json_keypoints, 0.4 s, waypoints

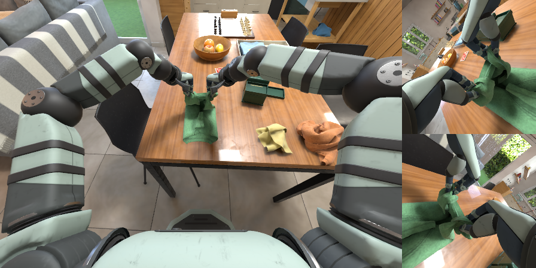R 613 -40 868, 5 11 -99, 87 49 10, 0, tips 12 30 105, 17 43 106, 2 44 106, -11 37 102. L 620 50 867, 5 -11 -99, -88 46 -9, 2, tips 13 -29 105, 19 -43 106, 4 -43 106, -11 -39 103. Base. Head 0 55. Camera 123 0 1271, 57 0 -82, 0 -100 0
{"right": {"points": [606.0, -53.4, 987.1, 603.7, -45.4, 866.9, 621.5, -35.5, 869.0], "thumb": [12.4, 30.4, 104.9], "index": [17.5, 43.4, 105.8], "middle": [2.4, 43.6, 105.9], "ring": [-10.6, 37.3, 101.6]}, "left": {"points": [614.7, 63.0, 985.9, 610.7, 54.9, 865.7, 630.1, 44.9, 867.8], "thumb": [12.8, -28.6, 104.6], "index": [18.6, -43.0, 105.8], "middle": [4.1, -43.3, 106.5], "ring": [-11.1, -39.5, 103.3]}, "base": [0.0, 0.0, 0.000], "head": [0.001, 0.962]}

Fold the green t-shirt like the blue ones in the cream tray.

{"right": {"points": [609.4, -53.6, 984.3, 606.7, -45.6, 864.2, 624.1, -35.9, 866.1], "thumb": [18.4, 68.2, 83.2], "index": [15.6, 20.6, 93.6], "middle": [4.1, 31.7, 98.8], "ring": [-9.2, 33.2, 99.1]}, "left": {"points": [617.8, 63.1, 983.2, 614.3, 54.6, 863.2, 631.9, 45.4, 864.9], "thumb": [17.5, -65.8, 83.1], "index": [14.2, -18.3, 91.9], "middle": [4.2, -29.5, 98.7], "ring": [-10.7, -38.0, 102.6]}, "base": [-28.1, 0.2, 0.000]}
